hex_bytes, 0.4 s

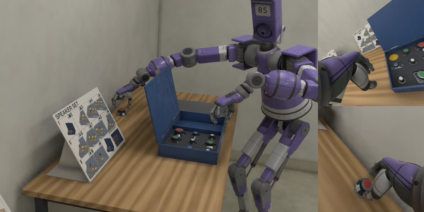R -188 719 2081, -9 100 -2, -99 -9 -13, 59, tips 15 10 124, 23 84 126, 7 84 125, -10 40 66. L 284 554 1468, -9 100 -1, 99 9 9, 30, tips 15 -25 124, 24 -69 125, 6 -70 125, -10 -40 66. Base. Camera 771, 1 32 95, 100 -4 0

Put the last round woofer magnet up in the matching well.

7FD7EE8F5800800800A4A7FF8B280080075E800800753800800800800800800800800800800AF0800800800800800800800800800800800800800800800
